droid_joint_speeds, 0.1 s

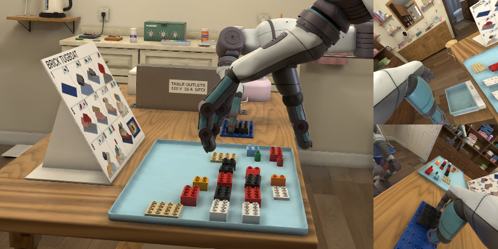R joints 125 55 -93 79 126 -78 -79, 778 -333 30, -1 -2 -100, -14 99 -2, 39, tips 21 17 153, 21 97 154, 9 56 78. L joints 104 98 -50 123 76 -78 46, 581 543 215, 0 0 -100, -94 -33 0, 119, tips 22 14 152, 30 -130 154, 6 -130 154. Torso joints 282. Base. Camera 458 1436 438, 24 -94 -23, -97 -26 4

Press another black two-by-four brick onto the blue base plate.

[0.01, 0.00, 0.01, 0.01, 0.00, -0.02, 0.02, 0.67, 0.000, 0.000, 0.000, 0.000, 0.000, 0.000, 0.000, 0.000, 0.000, 0.00, 0.01, -0.01, 0.00, 0.00, 0.01, 0.00, 0.00, 0.000, 0.000, 0.000, 0.000, 0.000, 0.000, 0.000, 0.000, 0.000, 0.001, 0.000, 0.000, 0.00]
